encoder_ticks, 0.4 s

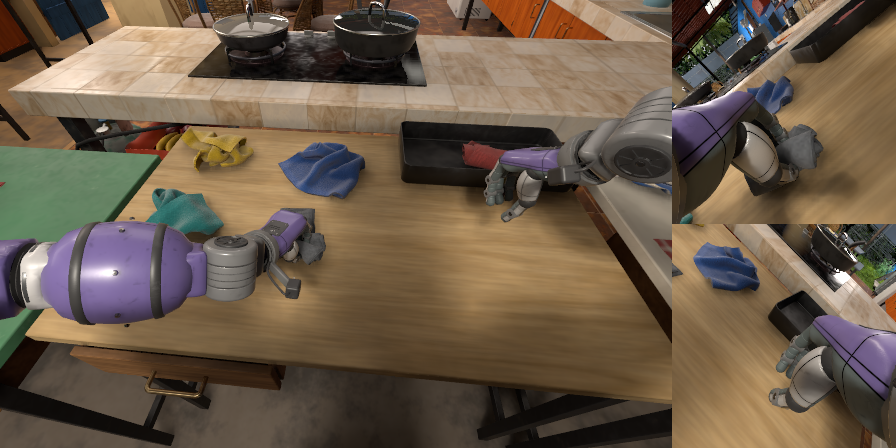R joints 114 73 -95 115 -116 53 -141, 517 -277 952, 0 0 -100, 98 20 0, 22, tips 15 28 124, 21 65 125, 4 65 125, -13 66 122. L joints 91 45 -101 113 2 -52 86, 525 73 825, 29 -10 -95, -90 31 -31, 21, tips 15 -29 125, 21 -65 126, 4 -64 125, -12 -64 122. Torso joints 426. Base. Head 0 49. Camera 166 0 1305, 66 0 -75, 0 -100 0
3345,2875,967,3351,726,2652,444,22,15,28,124,21,65,125,4,65,125,-13,66,122,3087,2556,898,3329,2066,1460,3032,21,15,-29,125,21,-65,126,4,-64,125,-12,-64,122,426,0,0,2048,2049,2602

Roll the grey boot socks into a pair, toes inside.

3345,2875,967,3350,727,2652,443,23,15,28,124,21,66,125,4,66,125,-13,66,122,3032,2559,921,3320,1938,1465,3083,0,16,-45,121,20,-54,123,4,-58,124,-12,-56,122,426,0,0,2048,2050,2602
